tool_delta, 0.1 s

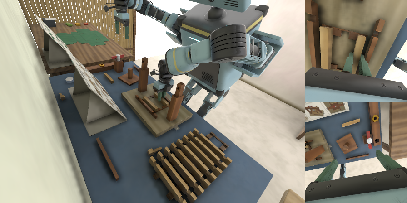R -164 270 943, 0 100 0, -59 0 80, 110. L 108 516 640, 0 100 -1, 80 0 59, 17. Base. Camera 567, 7 65 76, 99 -11 0

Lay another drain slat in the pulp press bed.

R500500500 L500500501500500500483
